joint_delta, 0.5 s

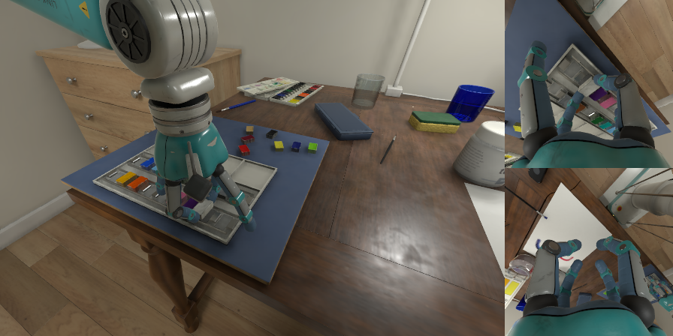R joints 71 77 -58 134 97 -90 -18, 336 -271 209, 0 1 -100, 0 100 1, 34, tips 0 -24 123, 24 0 123, 0 24 123, -24 0 123. L joints 65 59 -86 131 -114 75 -88, 308 210 37, 1 -1 -100, -100 -5 -1, 24, tips 0 18 123, 76 0 122, 0 -19 122, -77 0 121. Torso joints 419. Base. Head 29 37. Camera 153 42 265, 70 39 -60, 48 -87 0

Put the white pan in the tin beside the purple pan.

Rt500500500i500500500m500500500r500500500 L500496500493502499496485t500492496i500500500m500513494r501500500 B500500500 E501500
